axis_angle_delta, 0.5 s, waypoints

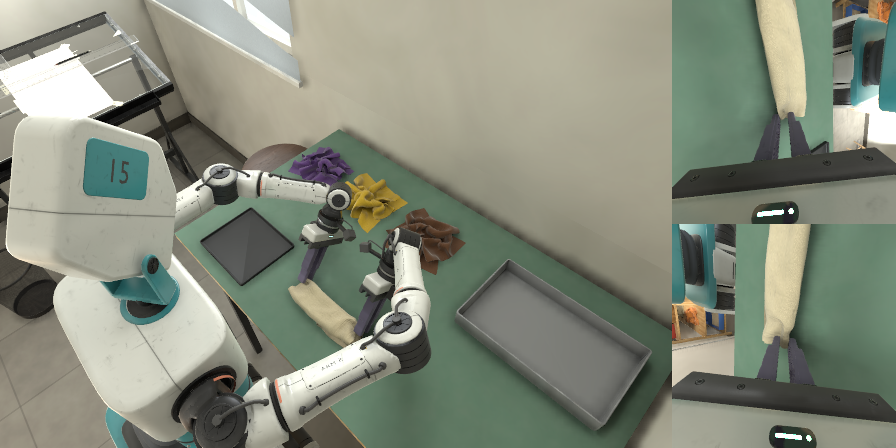R 417 -154 24, -57 -1 -82, 82 1 -57, 16. L 415 67 24, -57 0 -82, -82 0 57, 16. Base. Camera 82 -532 1025, 40 52 -76, 74 -67 -7

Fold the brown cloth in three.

right position: 1.1 -0.8 2.0; rotation: 0.26 -0.96 -0.09 1.2; gripper: 2.1
left position: 1.1 0.7 2.1; rotation: -0.08 -1.00 0.04 1.5; gripper: 2.2
base: 0.0 0.0 0.0
